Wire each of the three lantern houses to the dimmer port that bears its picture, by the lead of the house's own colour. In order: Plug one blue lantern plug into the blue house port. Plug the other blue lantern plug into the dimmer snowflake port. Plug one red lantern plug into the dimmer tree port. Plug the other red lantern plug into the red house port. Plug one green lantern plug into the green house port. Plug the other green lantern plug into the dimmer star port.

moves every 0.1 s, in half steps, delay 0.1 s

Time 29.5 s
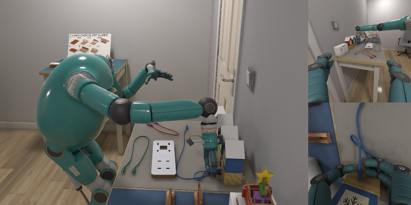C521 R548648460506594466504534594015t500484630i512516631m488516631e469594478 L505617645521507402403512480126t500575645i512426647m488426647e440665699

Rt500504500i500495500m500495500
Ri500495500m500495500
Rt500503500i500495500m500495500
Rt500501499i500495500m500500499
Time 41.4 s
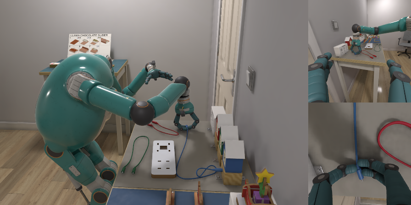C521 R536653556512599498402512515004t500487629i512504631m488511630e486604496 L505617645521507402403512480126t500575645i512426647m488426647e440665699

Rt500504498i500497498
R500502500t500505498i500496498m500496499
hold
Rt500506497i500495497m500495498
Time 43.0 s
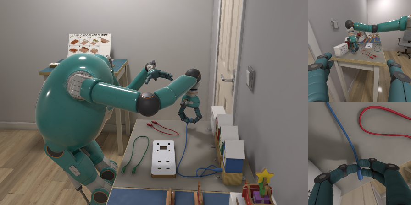C521 R540645561491599505425490565002t500488629i512504631m488510630e492599506 L505617645521507402403512480126t500575645i512426647m488426647e440665699

R518498518519562514500t500513492
R518502518521562512500i500488492m500489494
R518504518521562512500t500514491
R521506516523560510500t500511493i500491494m500491496
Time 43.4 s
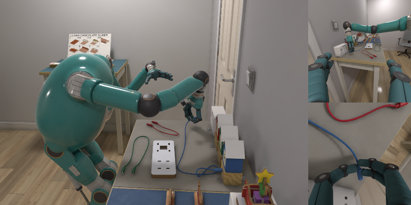C521 R543645565487596525463472589001t500488630i512504631m488509630e492602506 L505617645521507402403512480126t500575645i512426647m488426647e440665699

R523506512523560506500t500510494m500492496
R525510509522560502500
R529510507522558500500
R532508503518546500500
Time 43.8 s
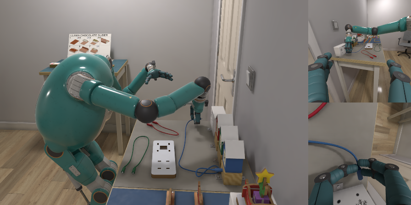C521 R549647569499590544506456590001t500488630i512504631m488509630e488607500 L505617645521507402403512480126t500575645i512426647m488426647e440665699

R532504499510526499500
R526502499504512498500
R514500499502504498500
R502500500
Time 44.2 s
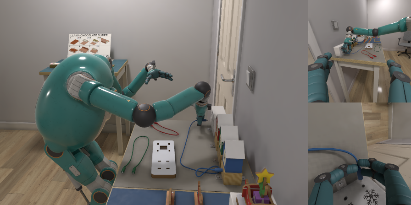C521 R555648569508586550522450584002t500488630i512504632m488509630e487608500 L506617645521507402403512480126t500575645i512426647m488426647e440665699

hold
hold
hold
R502498500500496502500
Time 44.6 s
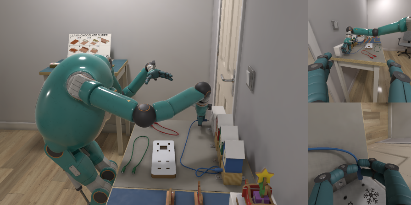C521 R555647569508586550521450584002t500488630i512504632m488509630e487608500 L505617645521507402403512480126t500575645i512426647m488426647e440665699

R506494499499492508500
R508494499499490508500
R510496499499494506500
R508498501
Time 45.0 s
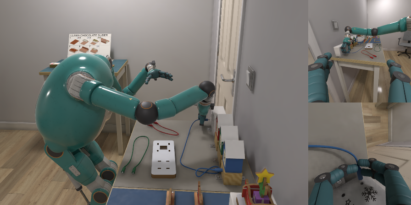C521 R556647569501587550519451585002t500488630i512504632m488509630e490607504 L506617645521507402403512480126t500575645i512426647m488426647e440665699

R508498499500498500500
R510500499
R510500499500500500500
R510500499
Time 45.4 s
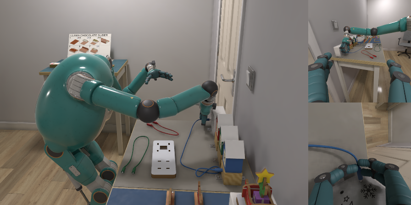C521 R558646569500587550518451585002t500488630i512504632m488509630e491606506 L505617645521507402403512480126t500575645i512426647m488426647e440665699

R512500497t500512492i500489493m500490495
R514500497t500514491i500488492m500489494
R516498498t500516489i500486490m500487493
R518496496t500518487i500485489m500486492
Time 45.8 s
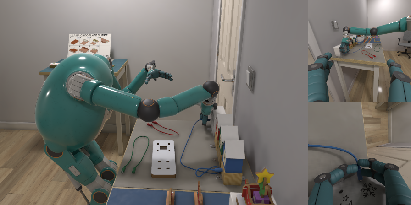C521 R559647569499587550518451585001t500488630i512504632m488509630e492606508 L505617645521507402403513480126t500575645i512426647m488426647e440665699

R520496496t500520485i500483487m500484491
R521496494m500484490
R523494494t500521484i500483486
R521494494m500484490
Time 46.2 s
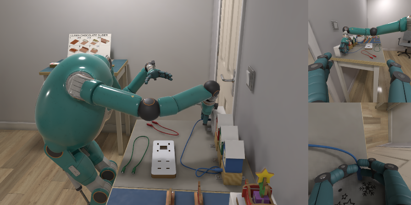C521 R560646568499587550518451585001t500488630i512503632m488509630e493606509 L505617645521507402403513480126t500575645i512426647m488426647e440665699

Ri500483487
hold
hold
R518502496
R517506496
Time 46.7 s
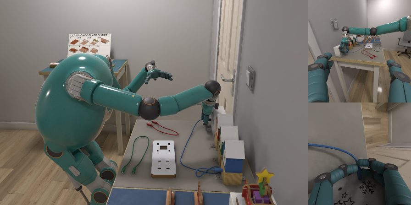C521 R560646568499587550518451585001t500488630i512503632m488509630e493606509 L505617645521507402403513480126t500575645i512426647m488426647e440665699

R512502497
R506500497
R502500498
R498500500
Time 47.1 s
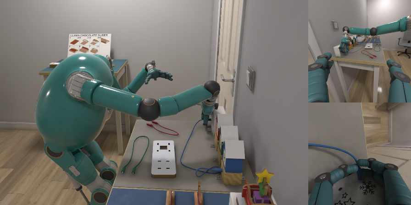C521 R560646568500587550518451585000t500488630i512503632m488509630e492606508 L505617645521507402403512480126t500575645i512426647m488426647e440665699

R496500500
Rt500519486i500484488m500484491
Rt500516489i500486490m500487493
Rt500518487i500484489m500485491
Rt500520485i500483487m500484490
hold
R498500500t500515489i500489491m500488493
R500500500t500503496i500502496m500499497
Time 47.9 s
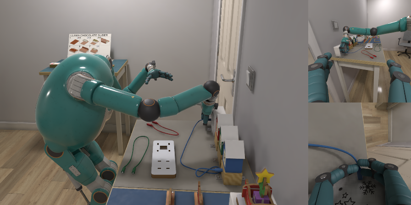C521 R560646568500587550518451585000t500489630i512503632m488509631e492606507 L506617645521507402403512480126t500575645i512426647m488426647e440665699

Rt500495499i500511498m500506499
Rt500494500i500512499m500507500
Rt500493501i500512500m500507501
R496498500t500496501i500506501m500504501
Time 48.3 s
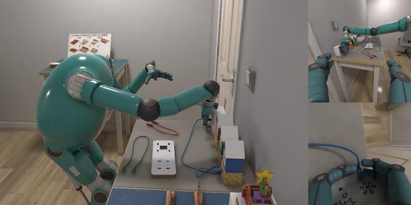C521 R560646568500587550518451585014t500484630i512514630m488515630e492606508 L505617645521507402403512480126t500575645i512426647m488426647e440665699

R484488496t500499500i500502500m500501500
R471474493500496500500
R450468497496478500500i500499500
R435470506494456499500
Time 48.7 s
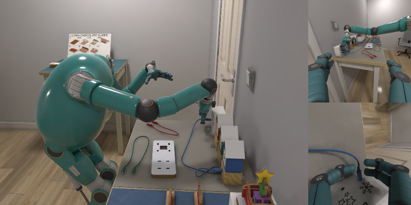C521 R553642567498587549513452587017t500483630i512517631m488516630e490604503 L505617645521507402403512480126t500575645i512426647m488426647e440665699

R435478512490438499500
R441486510488428497500
R445490511488422495500
R449492511491420493500
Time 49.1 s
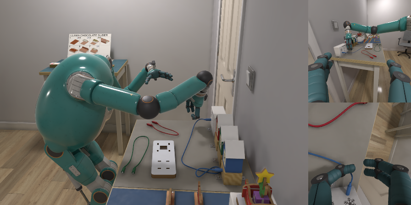C521 R540638569478591535466459585016t500483630i512516630m488516630e492601506 L505617645521507402403512480126t500575645i512426647m488426647e440665699

R453494509491422491500e512464517
R455496508491422491500e509450511
R453496507493422489500e507450509
R453500507497422490500e504458504
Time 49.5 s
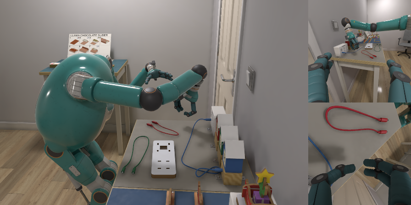C521 R529637571470595514422468553016t500483630i512516630m488516630e494593509 L505617645521507402403512480126t500575645i512426647m488426647e440665699

R453500505499422488500e500464500
R451502505499422488500
R451502507501422488500e496476496
R449506507503422488500e495478491
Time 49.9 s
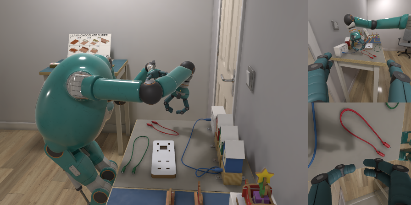C521 R519638571476597497403476500016t500483630i512516630m488516630e494587509 L505617645521507402403512480126t500575645i512426647m488426647e440665699

R447508505505422488500e493488487
R443514504505422490500e493502485
R443522504507426491500e492510483
R443530504509434493500
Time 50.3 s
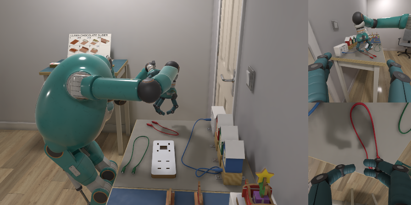C521 R507641572488599491417485446016t500483630i512516630m488516630e492586505 L505617645521507402403512480126t500575645i512426647m488426647e440665699

R453532503506456497500
R468530501502480500500
R484518500500494500500
hold
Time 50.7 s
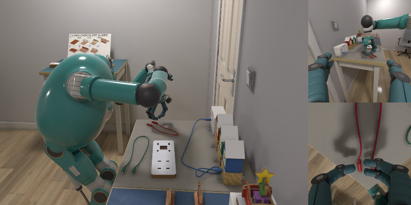C521 R500647573492599491430488429016t500483630i512516630m488516630e491589503 L505617645521507402403512480126t500575645i512426647m488426647e440665699

hold
R500500500
R500504500
R502516500502494500500
R502528500502488500500
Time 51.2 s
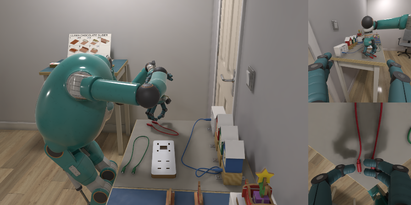C521 R500648573492599492431489428016t500483630i512516630m488516630e491590503 L505617645521507402403512480126t500575645i512426647m488426647e440665699

R502530500
R500526500500496498500
R498516498
hold
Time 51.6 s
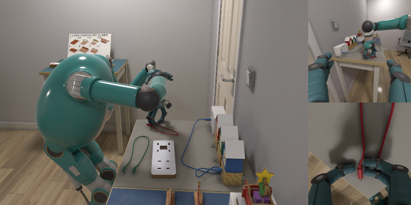C521 R500653573493599492435489425016t500483629i512516630m488516630e491593503 L505617645521507402403512480126t500575645i512426647m488426647e440665699

hold
Rt500504500i500496500m500497501
R500504500t500505500i500495500m500496501
Ri500495500
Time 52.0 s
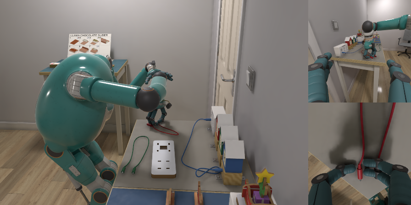C521 R500653573493599492435489425012t500485629i512513631m488514630e491593503 L505617645521507402403512480126t500575645i512426647m488426647e440665699

Rt500504500i500495500m500496500
Rt500503500i500495500m500496501
Rt500498500i500495500m500501501
Ri500495500
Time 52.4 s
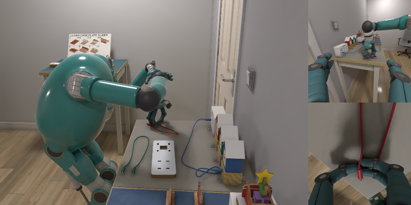C521 R500653573493599492435489425005t500488630i512509631m488511631e491593503 L505617645521507402403512480126t500575645i512426647m488426647e440665699

Ri500494499
Ri500494499m500501500
Ri500494500
Rt500502499i500500499
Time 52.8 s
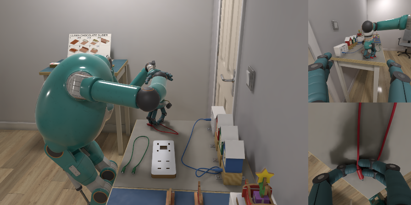C521 R500653573493599492435489425006t500485630i512504631m488512630e491593503 L505617645521507402403512480126t500575645i512426647m488426647e440665699

Rt500505498i500498498m500498500
hold
hold
hold
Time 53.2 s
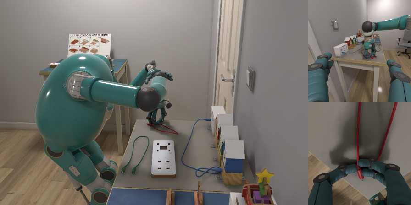C521 R500653573493599492435489425004t500487629i512504631m488512630e491593503 L505617645521507402403512480126t500575645i512426647m488426647e440665699

hold
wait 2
R502486498502504500500
R507464495500512500500
R523450488498536504500m500497499
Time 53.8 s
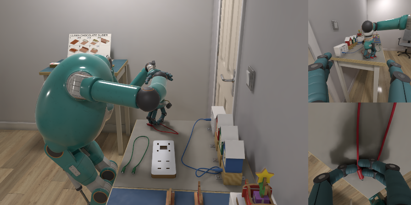C521 R500651572492599492433489427004t500487629i512504631m488512630e491591503 L506617645521507402403512480126t500575645i512426647m488426647e440665699

R536450479495562508500
R549464475493576509500
R551482471495580512500t500504498
R551492471497582514500e493492489
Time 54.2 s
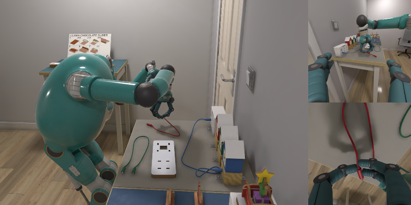C521 R508642568483598494408482464004t500487629i512504631m488511630e490588501 L505617645521507402403513480126t500575645i512426647m488426647e440665699

R549494471499584514500e493492489
R547496474501582512500i500496498
R545500474503582512500t500505498
R545500474505582511500m500496499
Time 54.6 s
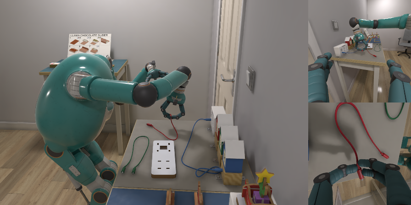C521 R519641562473596507407472524004t500487629i512505631m488511630e488587498 L505617645521507402403512480126t500575645i512426647m488426647e440665699

R543502472505582511500t500506497i500495497m500496498
R543502472507582511500i500494497m500495498
R541504474511582509500t500507496m500495497
R543504474512582505500i500493496m500494497
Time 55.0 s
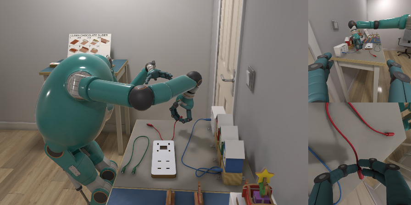C521 R528641557476593528440463571003t500488630i512504631m488511631e483588492 L505617645521507402403512480126t500575645i512426647m488426647e440665699

R545506472512582505500t500508496
R547510472514582503500t500508495m500494497
R549516471514580501500t500509495i500492496m500493497
R555522471512576499500i500492495
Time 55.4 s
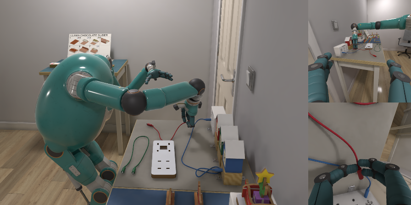C521 R538643552496589546492454588003t500488630i512504631m488511630e476590484 L505617645521507402403512480126t500575645i512426647m488426647e440665699

R561526474510566499500t500510494i500491495m500493496
R556520481506540499500m500492496
R543512490502514498500
R524504496
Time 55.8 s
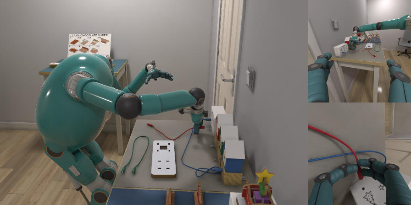C521 R551648547515586549526449582002t500488630i512504631m488510630e476592484 L505617645521507402403512480126t500575645i512426647m488426647e440665699

R508500499500500500500
hold
hold
R500500500500498500500
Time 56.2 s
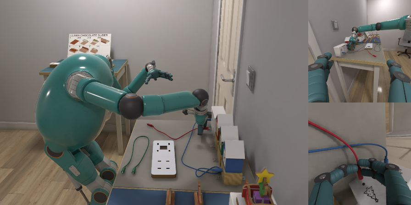C521 R553648547515586549526449582002t500488630i512504631m488510630e477592484 L505617645521507402403512480126t500575645i512426647m488426647e440665699

R504498498499490506500
R510496497499480510500
R512496497499482508500
R510498499500490504500
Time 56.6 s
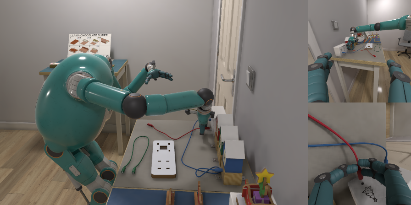C521 R554647546506586550520450584002t500488630i512504631m488510630e481593489 L506617645521507402403512480126t500575645i512426647m488426647e440665699

R508498499
R508500497
R510500499
R512500499t500511493i500490494m500492496
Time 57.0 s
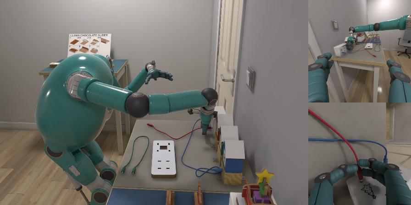C521 R556647546504587550519450585002t500488630i512504632m488510630e483594491 L505617645521507402403513480126t500575645i512426647m488426647e440665699

R514500497t500513492i500488493m500490495
R517500496t500515490i500487491m500489494
R516498498t500517488i500486490m500487493
R518496496t500519486i500484488m500486492
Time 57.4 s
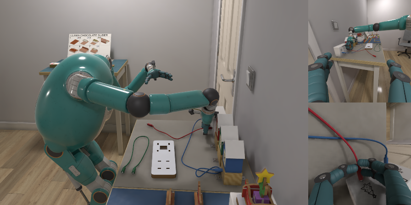C521 R557647546504587550519450585002t500488630i512504632m488510630e484594492 L505617645521507402403513480126t500575645i512426647m488426647e440665699

R520496496t500520486m500485492
R523496494t500520485i500483487m500485491
R525494494t500521484m500484491
hold
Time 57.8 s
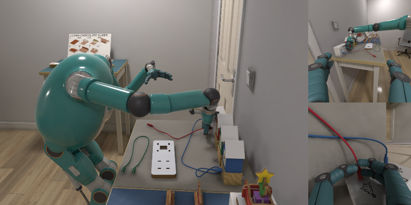C521 R557647546503587550519451585001t500488630i512503632m488509630e484594493 L505617645521507402403513480126t500575645i512426647m488426647e440665699

R525492494i500483487
hold
R504504498500500500500
R504502498500502498500
hold
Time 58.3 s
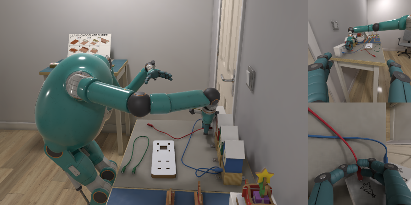C521 R557647546504587550519450585000t500489630i512503632m488509630e484594492 L505617645521507402403513480126t500575645i512426647m488426647e440664699

hold
hold
hold
R506500497500500502500
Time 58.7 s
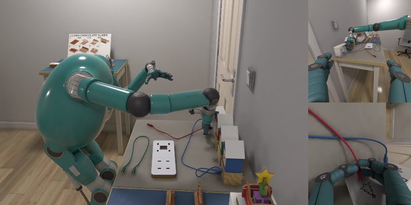C521 R557647546504587550519450585000t500489630i512503632m488509630e484594492 L505617645521507402403513480126t500575645i512426647m488426647e440665699

R507498493499494508500
R507494491501488514500
R509494491501490512500
R511496493
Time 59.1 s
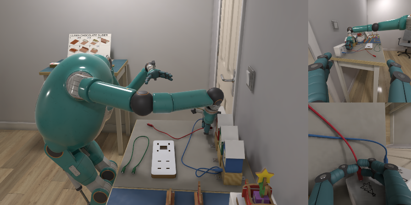C521 R557647546494586550517452586000t500489630i512503632m488509630e488594498 L505617645521507402403512480126t500575645i512426647m488426647e440665699

R513496493
R517496494
R519496494
R521496494
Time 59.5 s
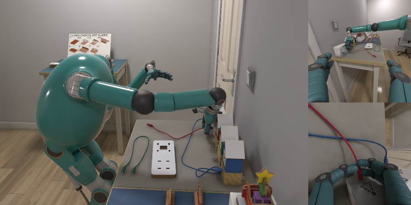C521 R557646545493586550517452586001t500489630i512503632m488509631e488594499 L505617645521507402403513480126t500575645i512426647m488426647e440665699

R521496494
R519494494
hold
hold
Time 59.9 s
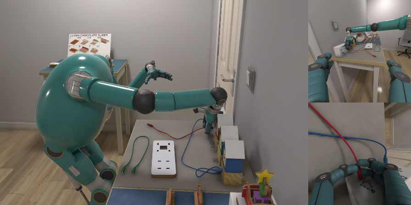C521 R557646545492586550517452586000t500489631i512503632m488509631e489594500 L505617645521507402403513480126t500575645i512426647m488426647e440665699

hold
hold
hold
R519500494
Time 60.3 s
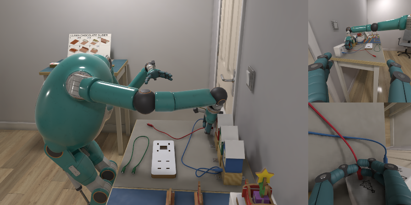C521 R557646545492586550517452586000t500489631i512503632m488509631e489594500 L505617645521507402403513480126t500575645i512426647m488426647e440665699

R519506494
R513504495
R507500495
R500500496
